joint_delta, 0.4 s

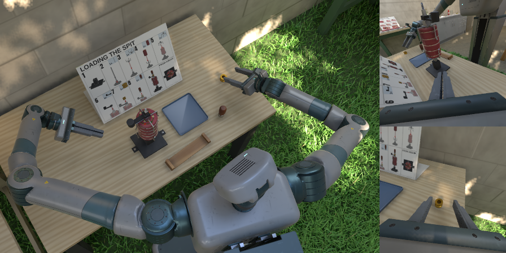R joints 38 56 -56 108 -141 35 27, 694 -259 789, 71 40 -58, 49 -87 0, 66. L joints 80 62 -106 71 -25 88 -117, 524 373 858, -30 -84 -46, -94 34 0, 4. Torso joints 653. Base. Camera -117 276 2338, 36 -16 -92, -27 -96 6

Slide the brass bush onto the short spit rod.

R500476499494477512512500 L499500500500500500499503 B500500500
